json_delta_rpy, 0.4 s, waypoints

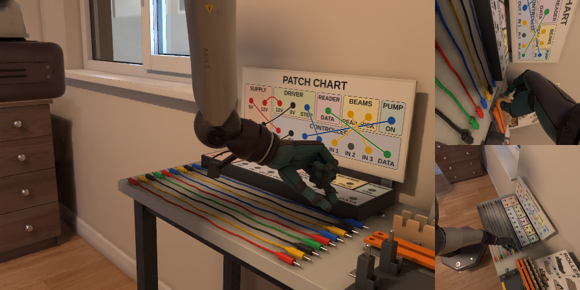R 491 -327 64, 22 -71 -67, 98 17 14, 5, tips 15 33 124, 15 61 125, 6 44 74, -10 40 66, -21 39 60. Base. Camera -98 -701 332, 64 73 -25, 75 -66 1

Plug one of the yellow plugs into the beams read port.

{"arm": {"position": {"x": 10.7, "y": -6.3, "z": -30.8}, "rotation": {"roll": -1.3, "pitch": 8.3, "yaw": -9.4}, "thumb": {"thumb_x": -0.1, "thumb_y": -0.1, "thumb_z": 0.0}, "index": {"index_x": -0.1, "index_y": 0.5, "index_z": 0.1}, "middle": {"middle_x": 0.0, "middle_y": -0.2, "middle_z": -0.3}, "ring": {"ring_x": 0.0, "ring_y": 0.0, "ring_z": 0.1}, "little": {"little_x": 0.2, "little_y": 0.0, "little_z": 0.1}}, "base": {"forward": -0.1, "left": 0.1, "turn_left": 0.0}}
